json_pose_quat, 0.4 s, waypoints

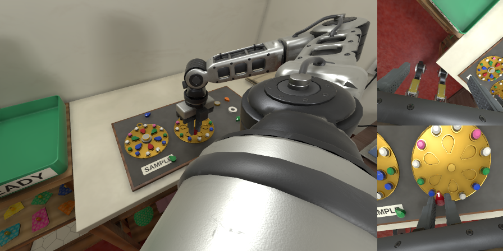R 255 -414 841, 0 0 -100, -44 -90 0, 17. L 463 -12 1089, 0 0 -100, 0 -100 0, 110. Base. Head -60 45. Camera 81 -70 1248, 35 -61 -71, -87 -50 0
{"right": {"position": [0.255, -0.414, 0.841], "rotation": [0.002, -0.974, 0.229, 0.001], "gripper": 0.017}, "left": {"position": [0.463, -0.012, 1.089], "rotation": [0.000, 1.000, 0.000, 0.000], "gripper": 0.110}, "base": [0.000, 0.000, 0.000], "head": [-1.047, 0.788]}

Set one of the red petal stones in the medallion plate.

{"right": {"position": [0.246, -0.443, 0.828], "rotation": [0.001, -0.966, 0.258, -0.001], "gripper": 0.000}, "left": {"position": [0.462, -0.013, 1.089]}, "head": [-1.045, 0.787]}
